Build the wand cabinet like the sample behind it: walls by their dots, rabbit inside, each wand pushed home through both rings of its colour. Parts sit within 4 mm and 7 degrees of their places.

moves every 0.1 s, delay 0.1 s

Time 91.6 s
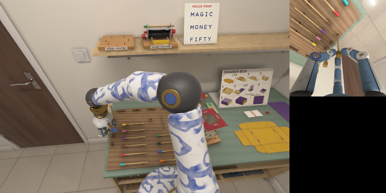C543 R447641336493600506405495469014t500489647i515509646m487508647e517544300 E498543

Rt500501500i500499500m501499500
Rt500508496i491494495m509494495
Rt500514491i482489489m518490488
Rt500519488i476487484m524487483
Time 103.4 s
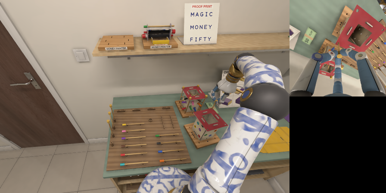C543 R604630377493600503403494476008t500492646i513508645m489507645e574555303 E498543

R500528500
R500514500
R500504500
hold
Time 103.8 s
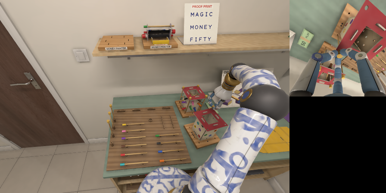C543 R604638377493600503403494476008t500492646i513508645m489507645e575556303 E498543

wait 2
R499501500501500499500
R499502500
R500502499
R501502500
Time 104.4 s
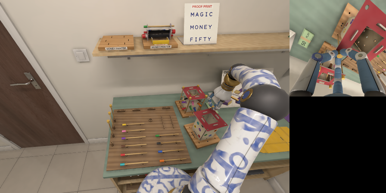C543 R604638377494600504403495476008t500492646i513508645m489507645e574555303 E498543

R500502500
R500503500
R500504500
R500504500
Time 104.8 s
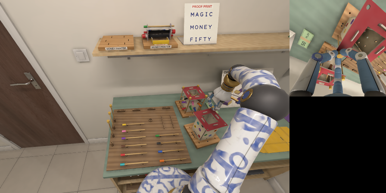C543 R604639377494600504403495476008t500492646i513508645m489507645e575556303 E498543

Rt501512493
hold
hold
Rt501506497i486494493m513495494
Rt500501500i499500500m501500500
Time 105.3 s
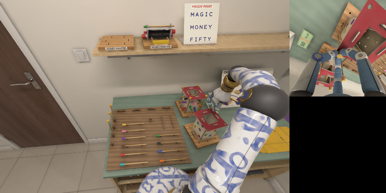C543 R604640377494600504403495476008t500492646i513508645m489507646e575556303 E498543

Rt500499500i501500500m499500500
Rt500499499i501500499m499501499
Rt500498499i501501499m499501499
Rt500497500i502501500m498501500
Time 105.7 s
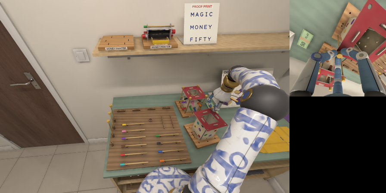C543 R604640377494600504403495476013t500490646i515509646m487508646e575556303 E498543

Rt500488500i508505500m492505500
Rt500485501i510506501m490506501
Ri507504501m493504501
Ri503501501
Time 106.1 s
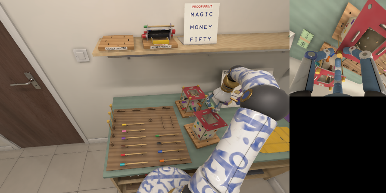C543 R604640377494600504403495476035t500476646i524514646m479513646e575556303 E498543

Ri499499500m499500500
hold
R500494500t500496500i502501500m496502500
R500485499
R490481498
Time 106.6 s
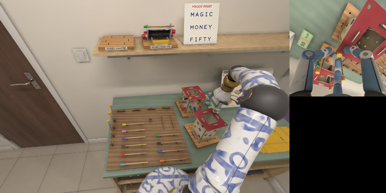C543 R604639377494600504403495476040t500472647i524514647m476514647e574555303 E498543

R473483496
R454488494
R441491492
R436494490500500500500
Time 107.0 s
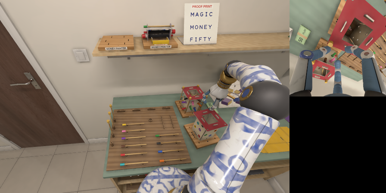C543 R590632375494600504403495476044t500470647i526515647m474515647e565547298 E498543

R433497490
R432499490
R433501490
R434502489
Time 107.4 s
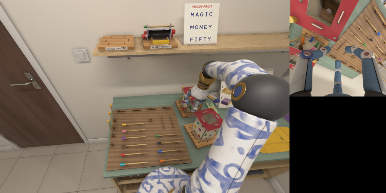C543 R561631370494600505403496476044t500470647i526515647m474515647e553539292 E498543

R433502489501500501500
R434502489
R435502489
R434502489
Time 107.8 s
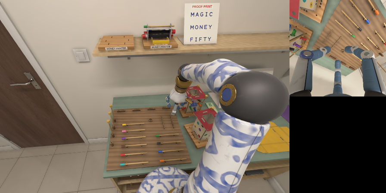C543 R532632365494600506403495476044t500470647i526515647m474515647e543536288 E498543

R434502489500500500500
R434501490
R434501490
R433502490
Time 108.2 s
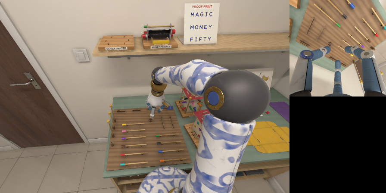C543 R503633361495600506403496477044t500470647i526515647m474515647e535537290 E498543

R434502489501500501500
R434501489
R434501489
R435501490
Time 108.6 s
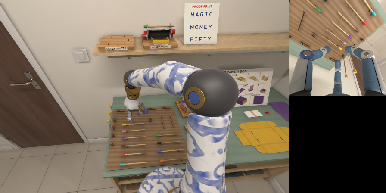C543 R474634356494600506403496477044t500470647i526515647m474515647e525540296 E498543

R435501490
R446503491501500501500
R463507494
R479506497
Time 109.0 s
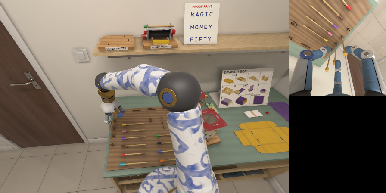C543 R449635351494600506403496477044t500470647i526515647m474515647e514546302 E498543

R492503499
hold
hold
hold
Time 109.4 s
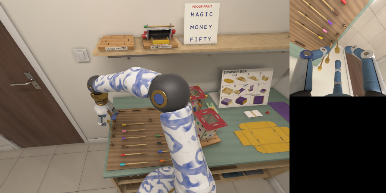C543 R446636351494600507403495477044t500470647i526515647m474515647e512547303 E498543

hold
R500509501t500503500i497498500m503498500
R500517502t500505500i496497500m505497500
R500514501t500505500i496497500
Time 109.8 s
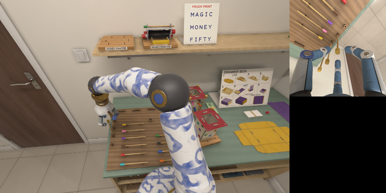C543 R446640351493600507403495477039t500473647i524514647m476514647e512548304 E498543

Rt500505500i495498500m505497500
Rt500505500i495498500m505497500
Rt500505500i495498500m505497500
Rt500505500i495497500m505497500
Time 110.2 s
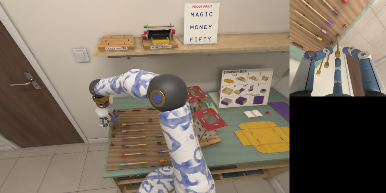C543 R446641351493600507403495477026t500479647i518511647m482510647e512548304 E498543

R500500500t500505500i495497500m505497500
Rt500505500i495497500m505497500
Rt500505500i495497500m505497500
Rt500505500i495497500m505497500
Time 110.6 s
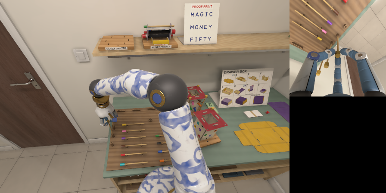C543 R446641351493600507403495477014t500485647i513508647m488507647e512548304 E498543

Rt500505500i495497500m505497500
Rt500506497i491494495m509494495
Rt500513492i482489488m518489487
Rt500519488i476486481m525486480
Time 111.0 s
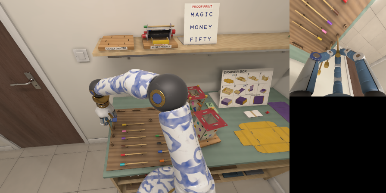C543 R446641351493600507403495477010t500487647i511506647m489506647e512548304 E498543

Rm523487482
Ri477488483m523487483
Rt500518490
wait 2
R500487500
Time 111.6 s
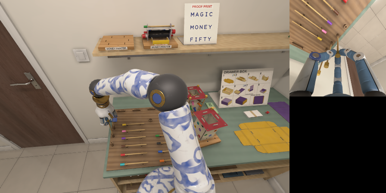C543 R446641351493600507403495477008t500487646i511506646m490506646e512548304 E498543

R501475500
R505472500500502500500
R512475502500505500500
R529478504500507500500
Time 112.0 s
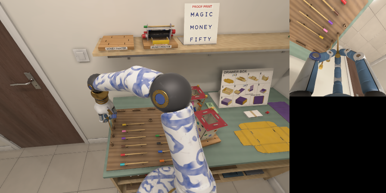C543 R447632351493600507402495478008t500487646i511506646m490506646e514545300 E498543

R545481505499509500500
R555483506499511500500
R559484507499512499500
R561485507499512499500
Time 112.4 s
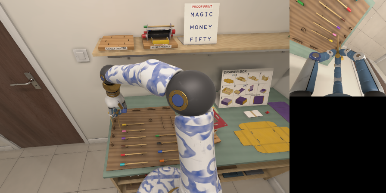C543 R467624354494600508400494493008t500487646i511506646m490506646e525538291 E498543

R561485507500512499500
R561485507500512499500
R560485507499513499500
R559486507499513499500
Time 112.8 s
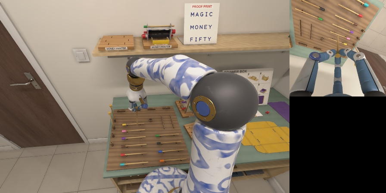C543 R493617357496600508401495511008t500487646i511506646m490506646e532534281 E498543

R560485507500513499500
R561485506500513499500
R560485507500513499500
R559486507500513499500
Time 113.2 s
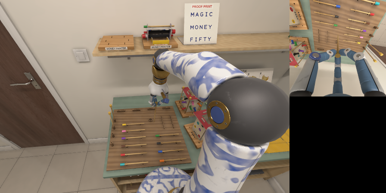C543 R519611360497600509405495530008t500487646i511506646m490506646e535532276 E498543

R560485507500513500500
R560485507500513500500
R560485507500512499500
R560483507500512499500m522486484
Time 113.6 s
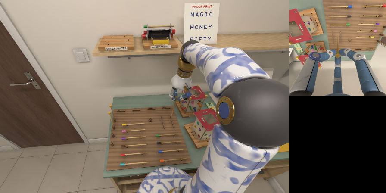C543 R544605363499600509412494548008t500487646i511506646m490506646e540533278 E498543

R560482506500511499500
R555484506500511499500
R550487506500510499500
R535495504501508499500
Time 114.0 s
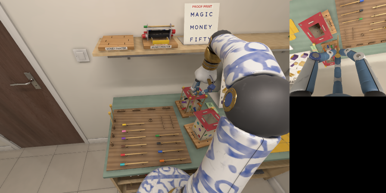C543 R569597366501600509421495562008t500487646i511506646m490506646e546535284 E498543

R520502502501506499500
R508503500
R502502500500501500500
hold
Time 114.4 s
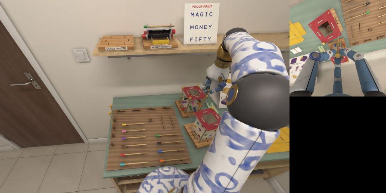C543 R578598367502600510426495567008t500487646i511506646m490506646e547536285 E498543

hold
R495502500
R491504500
R493505500
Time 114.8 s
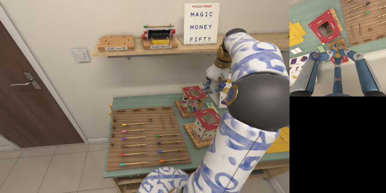C543 R576598367502600510426495567008t500487646i511506646m490506646e547535284 E498543

R497504500
R499504499
R499504499
R500502500
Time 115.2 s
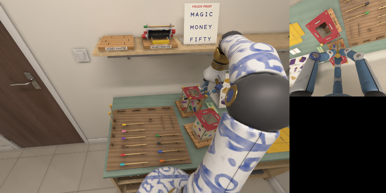C543 R575600367502600510426495567008t500487646i511506646m490506646e546535284 E498543

hold
hold
R500500500
R500501500
R500507502499500500500
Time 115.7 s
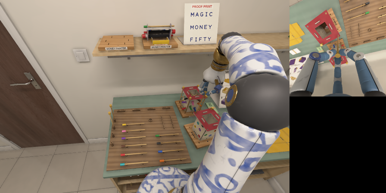C543 R575601367502600510426495567008t500487646i511506646m490506646e547535284 E498543

R500515504498500500500
R500526503
R499534501499500500500e506503504
R499539500
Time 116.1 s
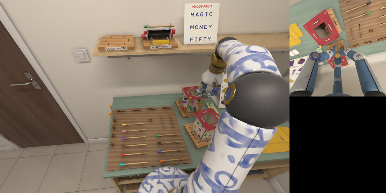C543 R575609368502600507426496567008t500487646i511506646m490506646e548537287 E498543

R500542500
R500544500
R500542500
R500535500
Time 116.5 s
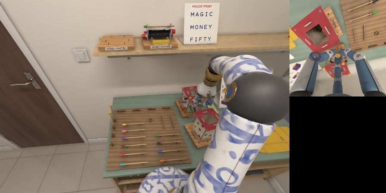C543 R575627368502600507426496567008t500487646i511506646m490506646e551539291 E498543

R500526500
R500515499
hold
R500499500t500518489i477489484m521486484
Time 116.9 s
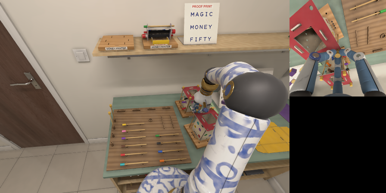C543 R575637368502600507426496567008t500487646i511506646m490506646e552540293 E498543

hold
hold
hold
R500501500
